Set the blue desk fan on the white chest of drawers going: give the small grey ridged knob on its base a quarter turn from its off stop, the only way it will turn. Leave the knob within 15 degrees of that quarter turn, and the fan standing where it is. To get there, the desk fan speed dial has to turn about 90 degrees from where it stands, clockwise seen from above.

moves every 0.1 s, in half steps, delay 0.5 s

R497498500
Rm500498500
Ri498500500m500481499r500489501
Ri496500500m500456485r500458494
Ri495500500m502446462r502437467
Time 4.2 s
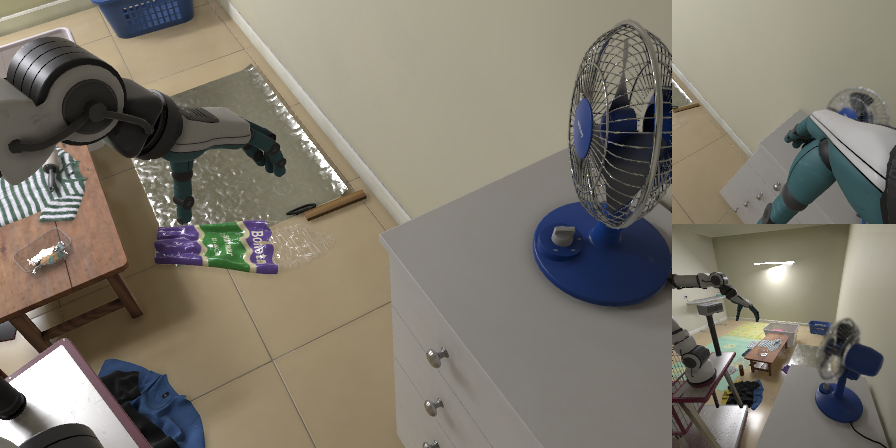C549 R458621371500600500571500570096t515488623i521606624m504606625r487607622e375579280

Rm502460457r503451448
Ri498500500m502484470r502480459
Rr501497480
Rm500499494r500499493
Rt500501500i500499500m500500496r500500495
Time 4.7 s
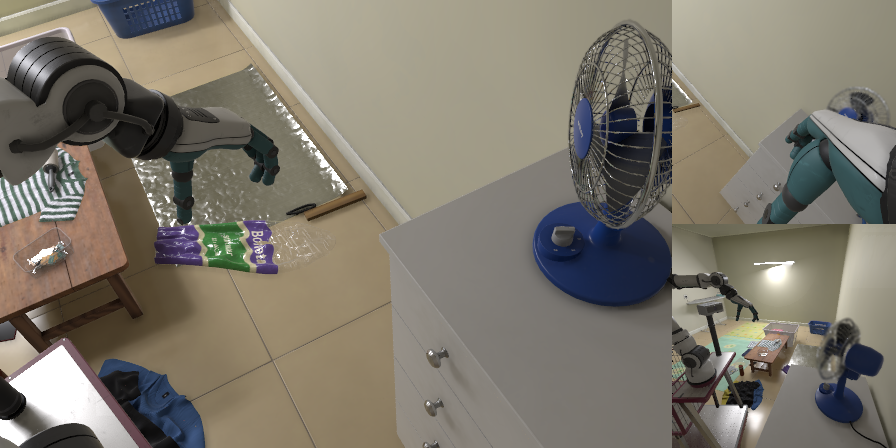C549 R458621371500600500571500570085t515488623i518605624m504571616r487575619e375579280

R503500500502498496500t500512501i500489501m500500497
R512504503503496490500t500515501i500487501
R528510504505494484500t500514501i500485501
R543516508508492474500t500513500i500486500
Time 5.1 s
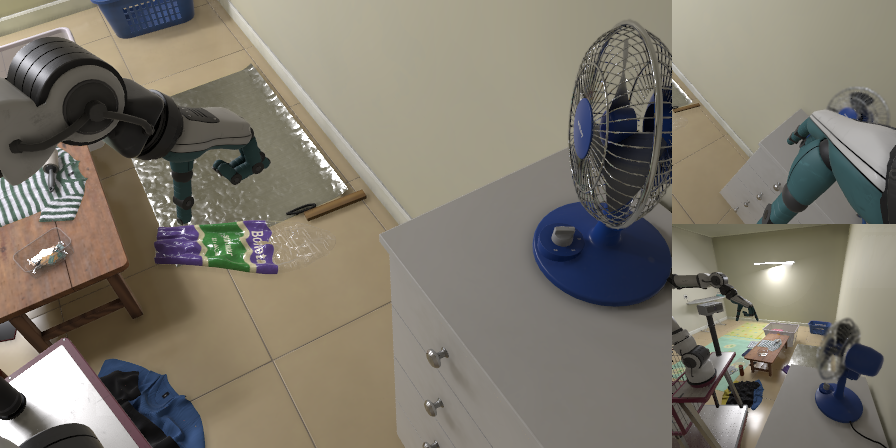C549 R458621371500600500571500570072t515488623i515605624m506544578r490540570e375579280

R554522510509490468500t500514500i500487500
R558526512510488466500t500506500i500496500r500500499
R561528512508488464500t501518498i501484498m500500497r500500497
R561530512507488462500t500503500i500497500m500500499r500500499
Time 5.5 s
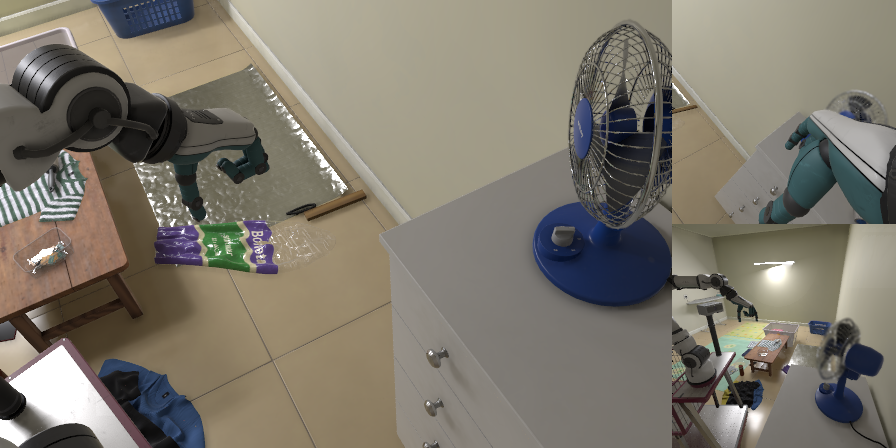C549 R460622372504600501570496571053t515501624i515593625m506544575r490540567e375579279

R561530512506486464500t500501500i500497500r500500501
R564532513503486463500t499495501i499505501m500500502
R567532513502486462500m500500501
R565534514502486462500
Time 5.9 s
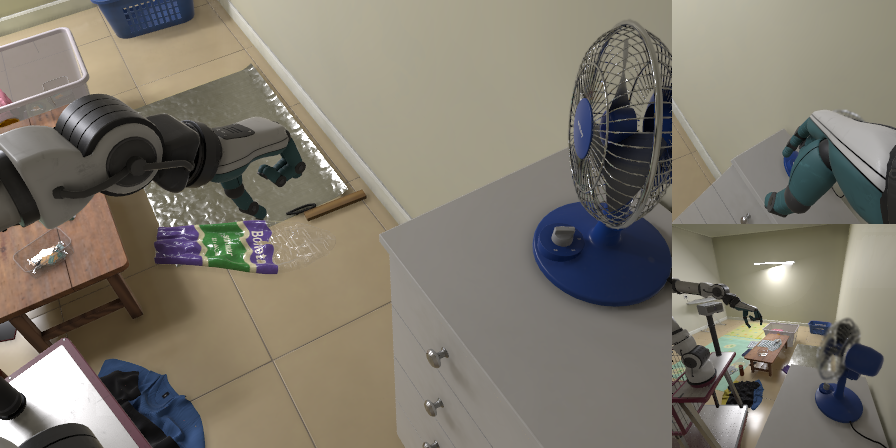C549 R473627374526596509561476576033t515513624i515580625m506544574r490540566e377578279

R564532513498486464500
R565534514496486464500
R565534517494486465500
R565536517491484464500
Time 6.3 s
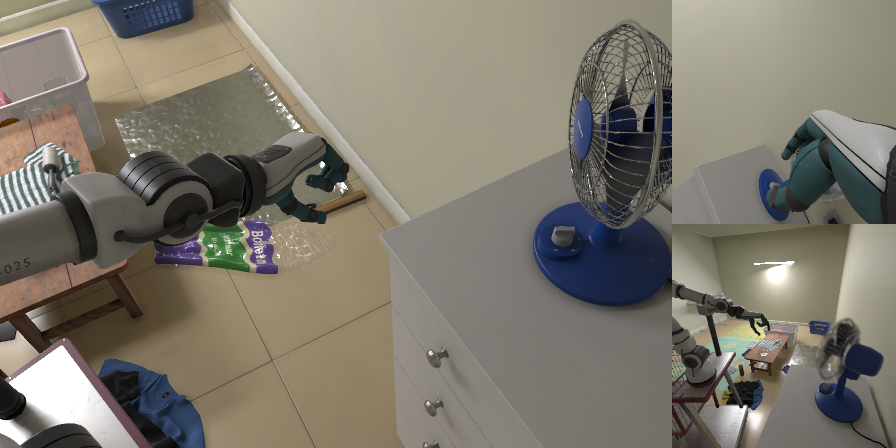C549 R489634377549586516544460580028t515517625i515576625m506544574r490540566e384576281

R566536516490482466500
R568538515486480468500
R569538516484480472500
R567538517483480473500
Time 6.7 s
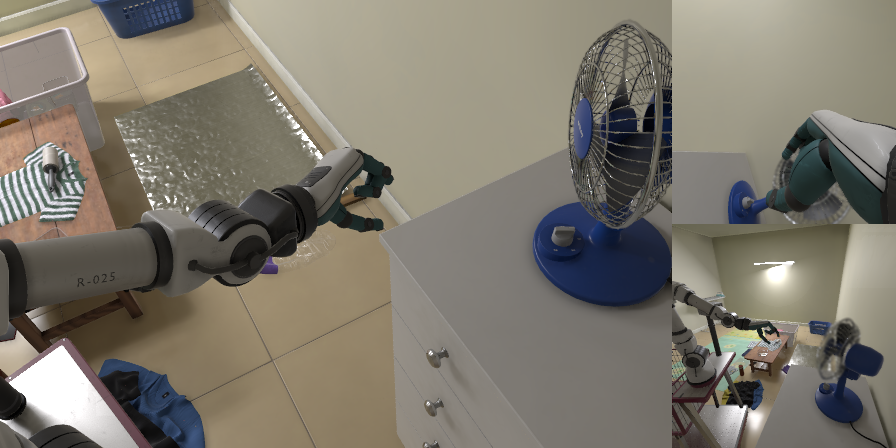C549 R504641381568570521523452585029t515516625i515577626m506544574r490540566e398573289

R566538516481478477500
R567542517477476479500
R565540517478474484500
R566542519476472488500
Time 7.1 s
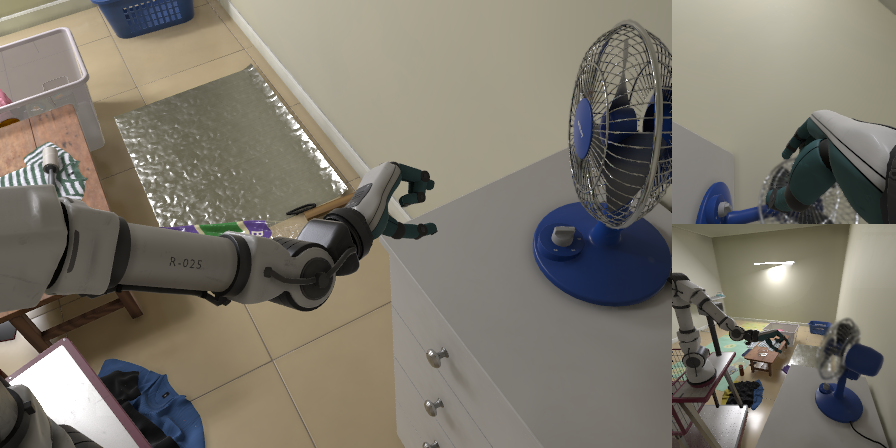C549 R519649384580554526500458591029t515516625i515577626m506544574r490540566e411572308

R566542519476472491500
R566544519475472493500
R560542518478474497500
R549534513482478499500
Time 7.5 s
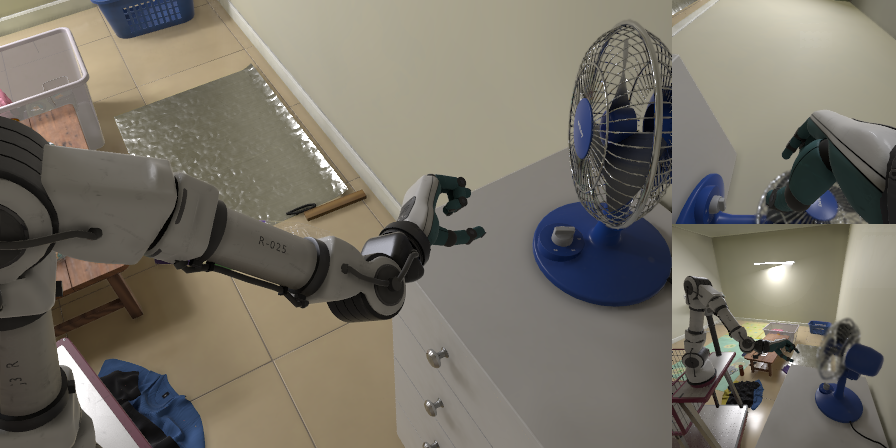C549 R534658389583545532478474594029t515516625i515577626m506544574r490540566e426577327

R534524510487482499500
R520516507493488500500
R509506506496494501500
hold
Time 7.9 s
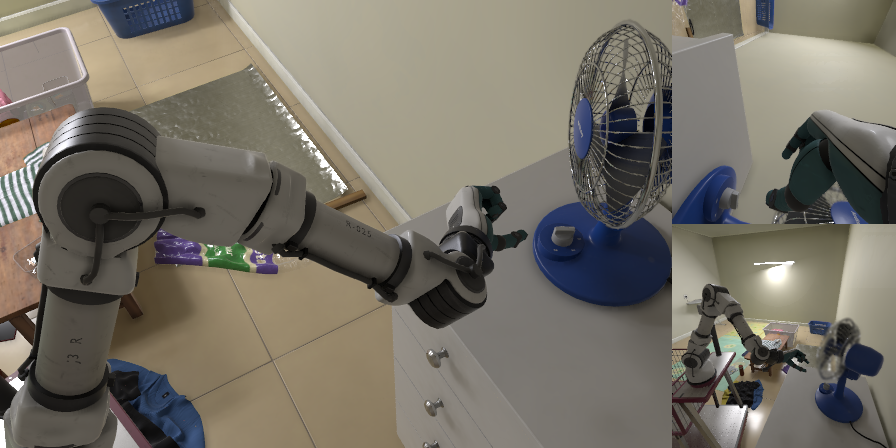C549 R549669393578547541458492590029t515516625i515577626m506544574r490540566e443586340

hold
R497498500
hold
R497496500
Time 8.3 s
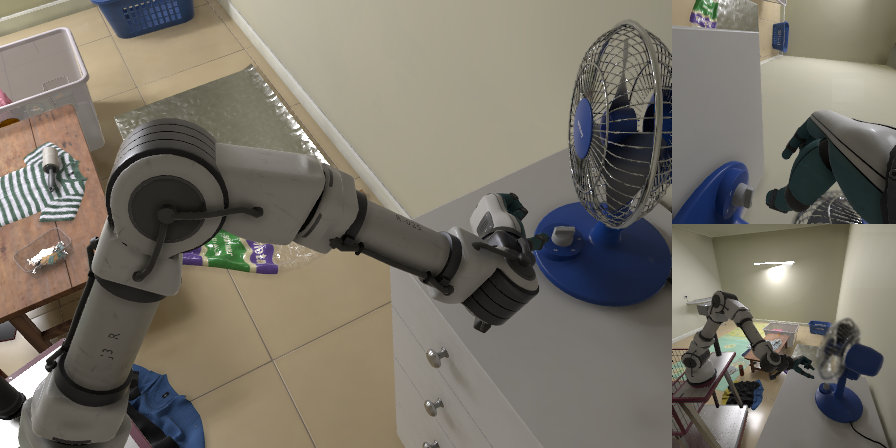C549 R556674395573551546447499585029t515516625i515577626m506544574r490540566e453594345

R496492501
hold
hold
R497498500
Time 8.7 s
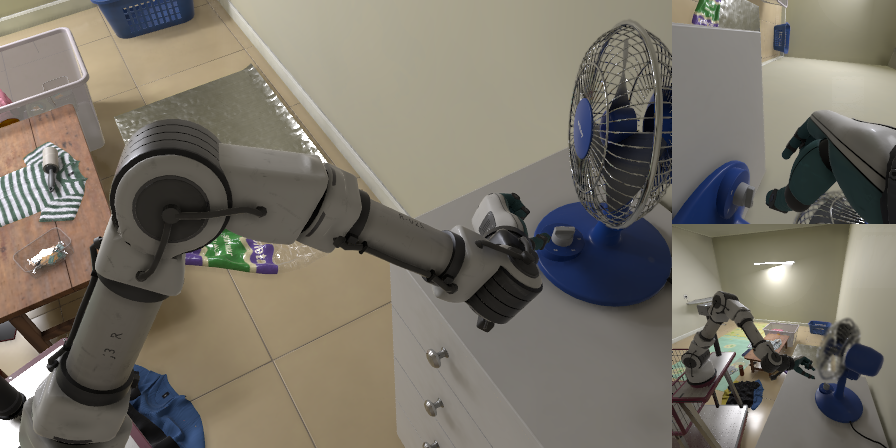C549 R556675395573552545447500585029t515516625i515577626m506544574r490540566e454595346

R505504504
R516514508
R529524513
R536532516
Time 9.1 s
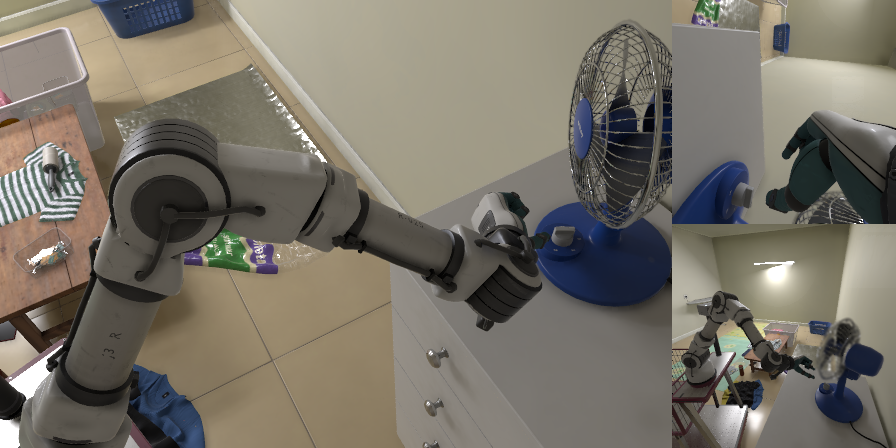C549 R556674395573552545447500585029t515516625i515577626m506544574r490540566e454595346

R540536518
R540536518
R535530514500502497500
R527524513t500507500i500495500
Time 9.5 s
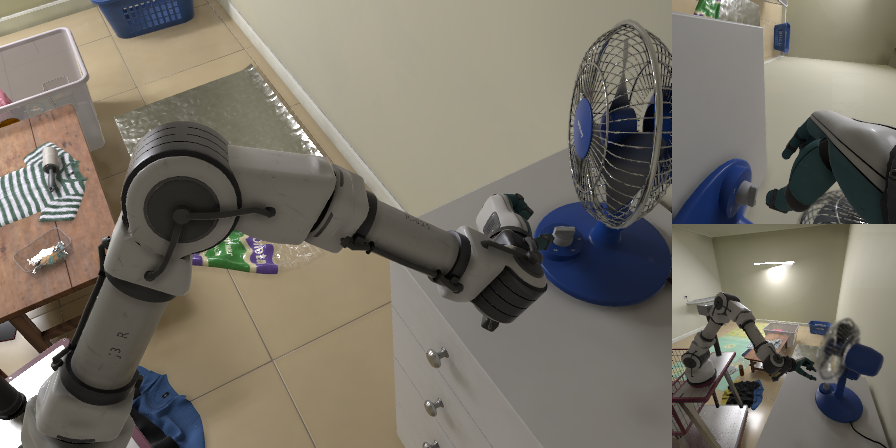C549 R559677396573552545447500585029t515516625i515577626m506544574r490540566e456596347

R518514507
R510506503t500506500i500494500
Rt500506500i500494500
R498498501i500494500
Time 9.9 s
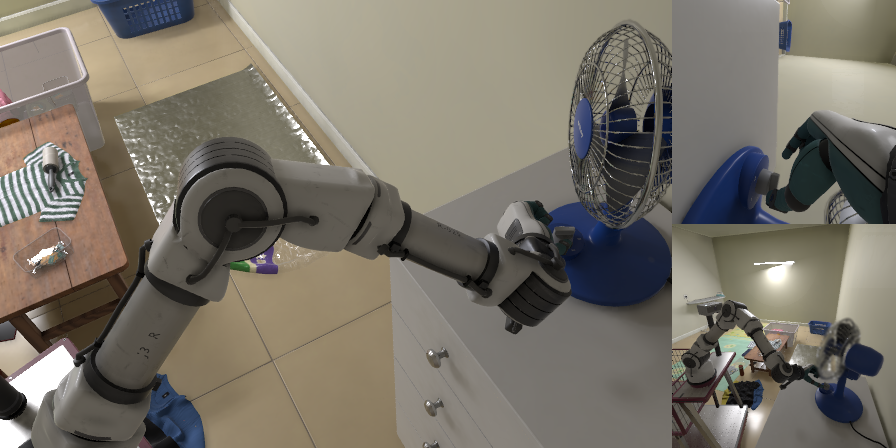C549 R568685400573552545447500585029t515516625i515577626m506544574r490540566e465605351

Rt500500499i500494500
Ri500494500
Rt501503499i500498499
Rt502519496i502486496m500500499r500500498
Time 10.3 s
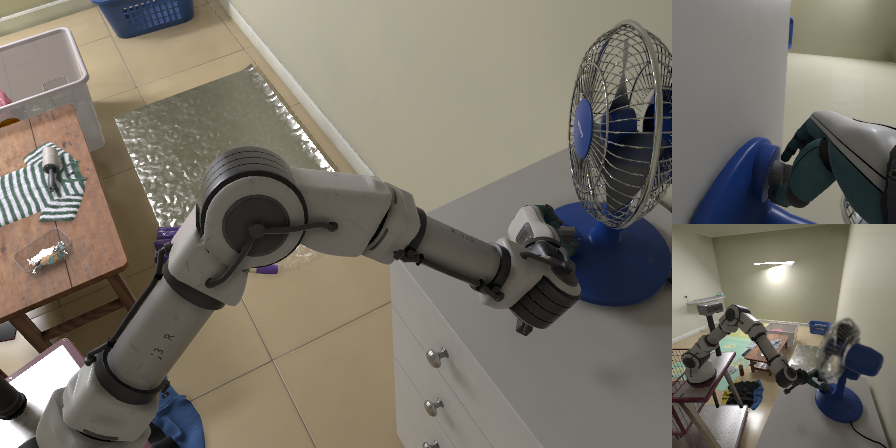C549 R572689401573551545448500585020t515523625i515571626m506544574r490540566e469610352

Rt503532490i504474489m500500497r500500497
Rt504540484i506465483r500500497
Rm500500497r500500497
Rm500500497r500500497
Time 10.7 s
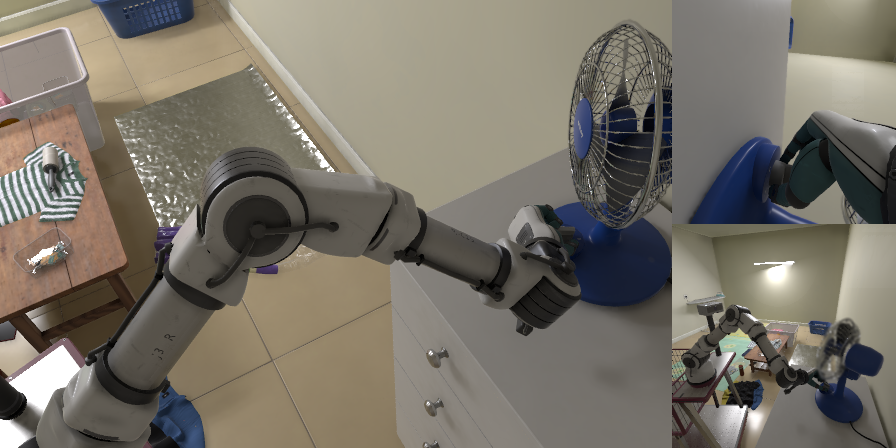C549 R572689401573551545448500585017t515523624i515566626m506544574r490540566e469610352

Rm500500497r500500497
R495498504500508500500m500500497r500501497
R495498504500516500500
R495496506500526500500m500500497r500501497
R496496508500534500500
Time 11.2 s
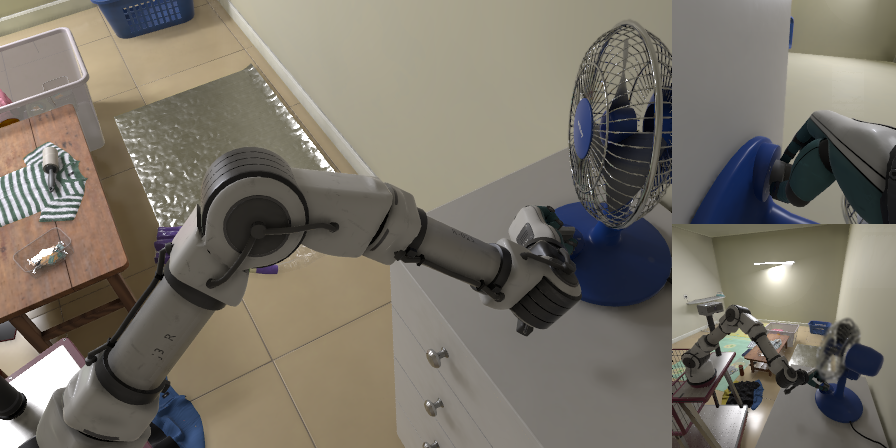C549 R572689401573551545448500585013t515527624i516565625m506544571r490540563e469610352

R494496509500540500500m500500497r500501498
R494496509500540500500e457488532
R496498508499538498500
R496498508499538498500t505538483m500501499r500501499
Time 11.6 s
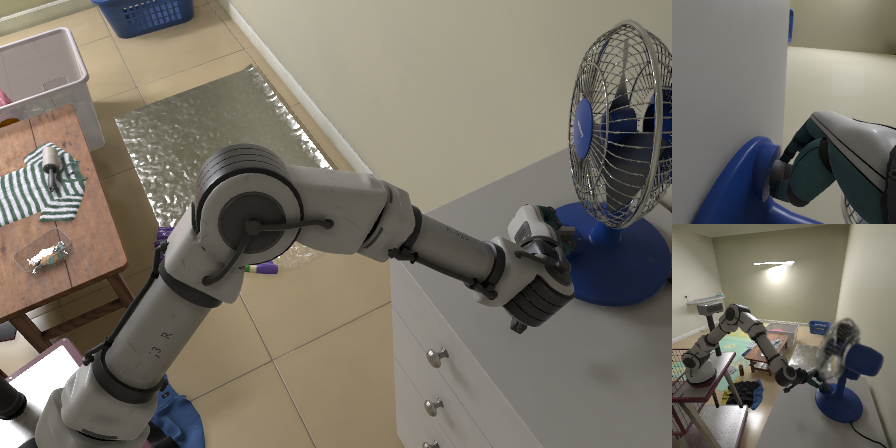C549 R572689401576551541453500588013t515526624i516565625m506544567r490541559e467609353

R496498508498540501500
R498496507498540501500
R498498507500540500500
R498498507499540498500
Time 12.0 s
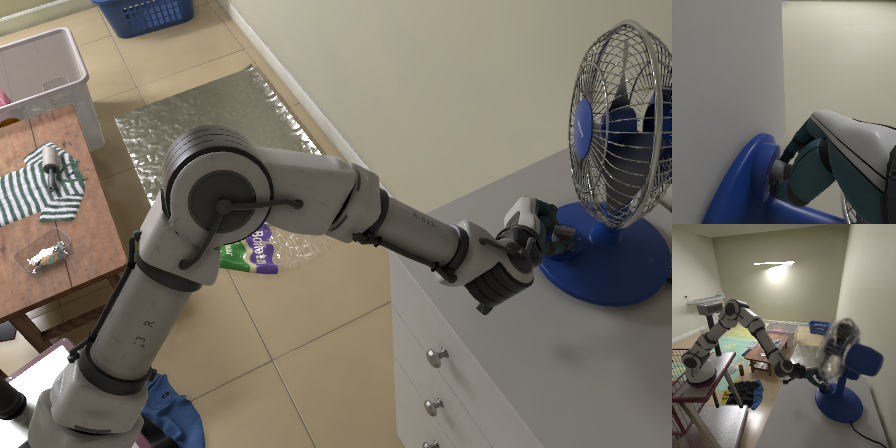C549 R572689402584551519478499598013t514526625i516564625m506544564r490542556e459605357

R498498507499538498500
R499498508499540498500
R500498507500540500500
R499498506500540500500
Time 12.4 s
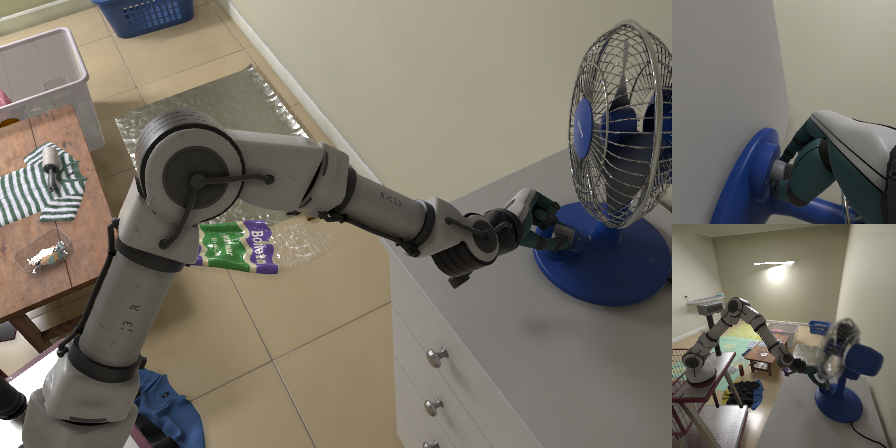C549 R572689402585552495506500600013t514527624i516565625m506545563r490543555e451604364

R499498506499540498500
R500498507497538500500
R502498506497538500500
R501498504499540498500
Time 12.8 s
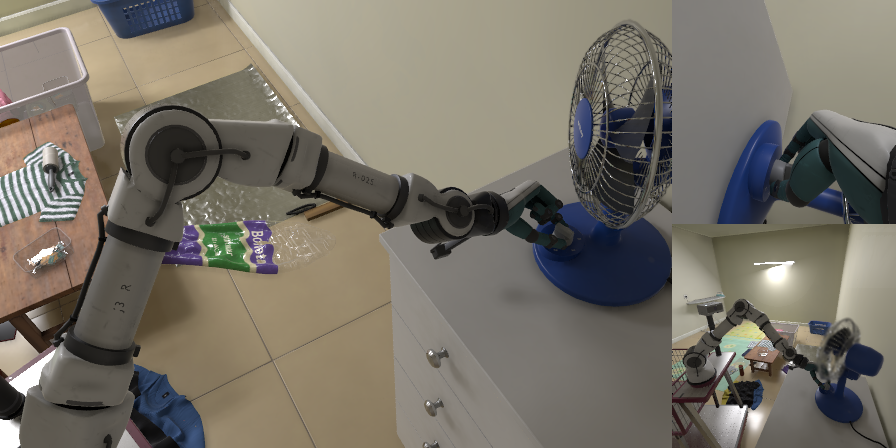C549 R572689403581551471534500594013t514527624i516565625m506545563r490543555e442611377

R501498504499540498500
R501498504500538500500
R501498504500530500500
R500498503499520498500t504529490i504473489
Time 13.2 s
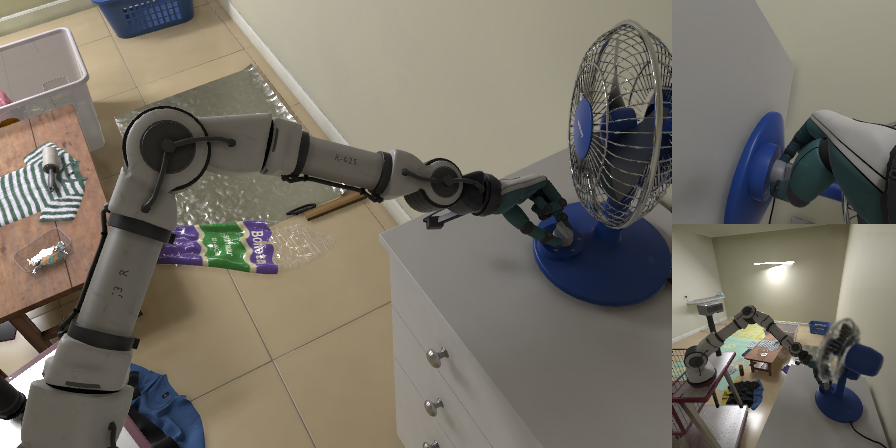C549 R573689403569552449559500581013t514527624i516565625m506545563r490543555e434624391

R497498502499512498500t501510498i501490498
R497498502500508500500t500499500i500501500
Rt500497500i500503500
R498498501498502501500t501495500i501504500
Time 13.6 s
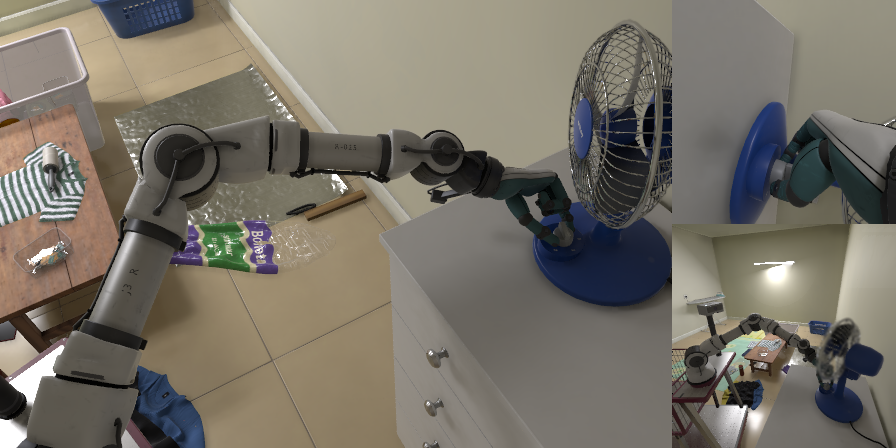C549 R573689403552552432580500561013t514527624i516565625m506545563r490543555e434639399

Rt501491500i500508500m500499505r500498504
Rt501494500i500506500m500498507r500497506
Rt500498500i499503500m500499507r500498508
Rm500500506
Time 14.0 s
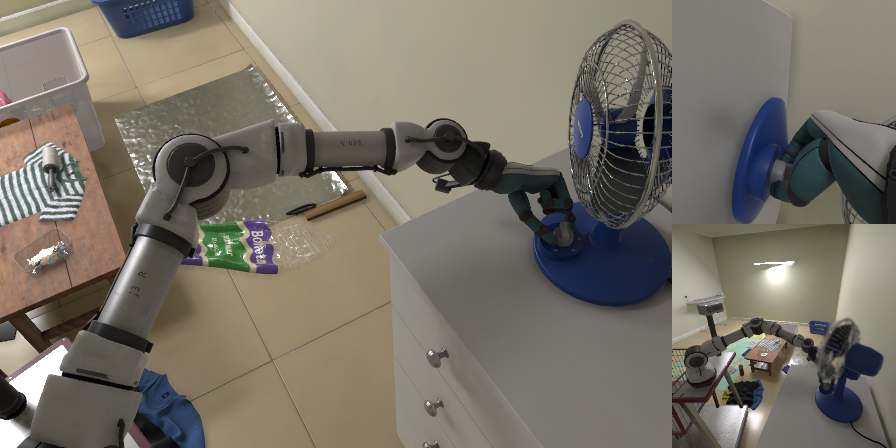C549 R573689403545551427586500552015t514526624i515567626m506545563r490543555e436644400

R498494497t500501500r500500504
R499492496
Rm500500501
Rm500500501r500500501
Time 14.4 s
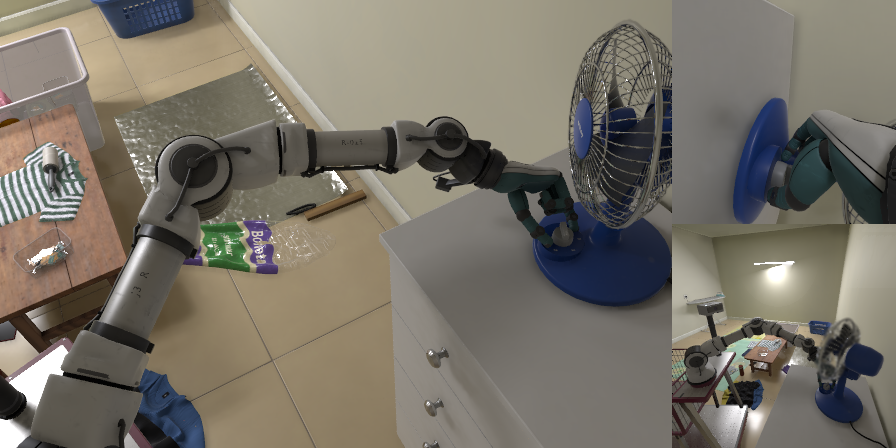C549 R573689404544551426586501551026t515518624i516575626m506543568r490541559e436645400

hold
hold
hold
hold
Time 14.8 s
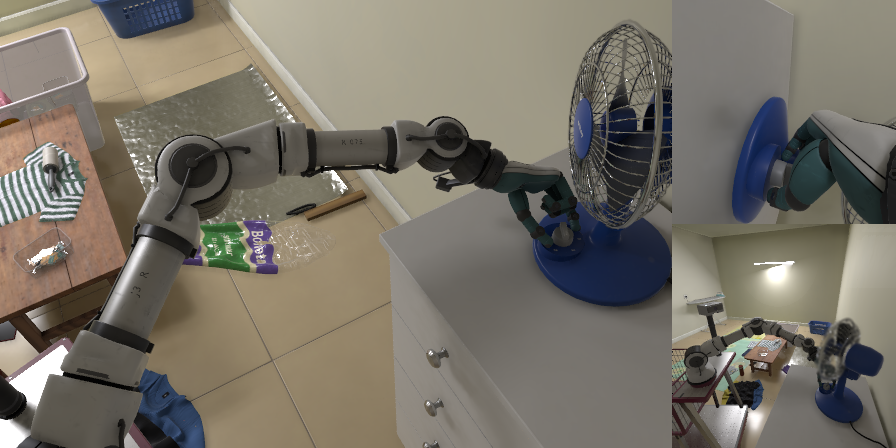C549 R573689403544551426586501551025t515519624i515575626m506543573r490540565e436644400

hold
R492492506t500490500i500509500
R486486515
R475476526
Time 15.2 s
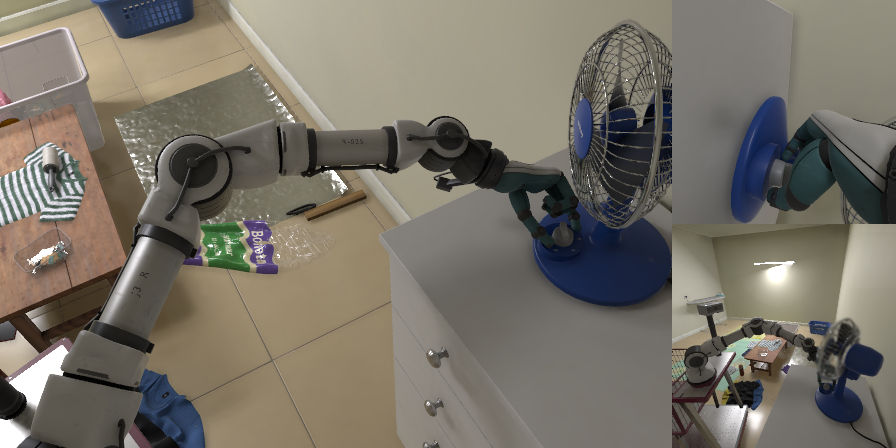C549 R573688403544551426586501551025t515519624i515575626m506543574r490540566e436644400

R464468532
R448456538
R438450538
R430446534
